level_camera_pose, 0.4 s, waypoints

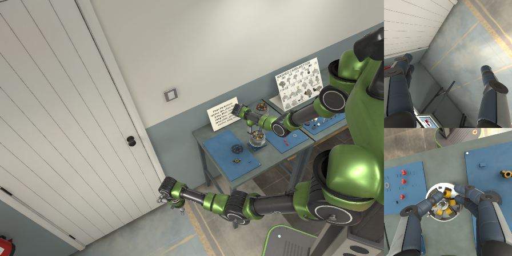R 260 1218 1075, 24 91 -33, -91 10 -40, 20, tips 0 -17 144, 12 20 146, -12 20 146. L -296 1166 578, -43 88 20, 79 48 -38, 126, tips 0 75 145, 12 -74 147, -12 -74 147. Base. Camera 2184, -11 71 70, 99 15 0
R565805519524591467409510460020t500500500i500500500m500500500 L426791394457588520579548462126t500500500i500500500m500500500 B500500500

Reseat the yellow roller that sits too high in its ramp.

R566805519525591466408511462018t500497501i500498501m500498501 L426791394457588521579548462126
